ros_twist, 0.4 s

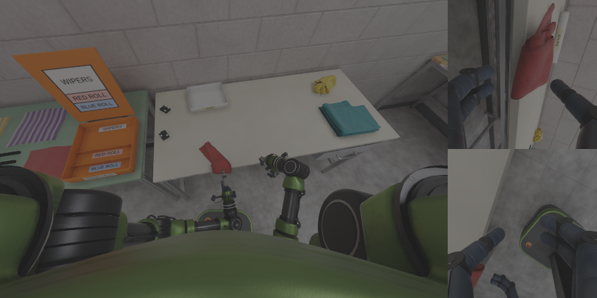R 381 -231 882, 14 2 -99, -75 -65 -12, 43, tips 0 -30 145, 12 29 147, -12 29 147. L 348 0 822, 91 16 -38, 37 6 93, 69, tips 0 44 145, 12 -42 147, -12 -43 146. Base. Head 0 62. Camera 95 0 1645, 47 0 -88, 0 -100 0

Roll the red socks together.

right_twist: {linear: {x: 0.000, y: 0.000, z: 0.000}, angular: {x: 0.00, y: 0.00, z: 0.00}}
right_gripper: {position: 0.042}
right_thumb: {thumb_x: 0.000, thumb_y: 0.000, thumb_z: 0.000}
right_index: {index_x: 0.000, index_y: 0.000, index_z: 0.000}
right_middle: {middle_x: 0.000, middle_y: 0.000, middle_z: 0.000}
left_twist: {linear: {x: 0.046, y: 0.009, z: -0.003}, angular: {x: 0.00, y: 0.00, z: 0.00}}
left_gripper: {position: 0.070}
left_thumb: {thumb_x: 0.000, thumb_y: 0.000, thumb_z: 0.000}
left_index: {index_x: 0.000, index_y: 0.000, index_z: 0.000}
left_middle: {middle_x: 0.000, middle_y: 0.000, middle_z: 0.000}
cmd_vel: {linear: {x: 0.000, y: 0.000}, angular: {z: 0.000}}
head: {pan: 0.00, tilt: 0.00}
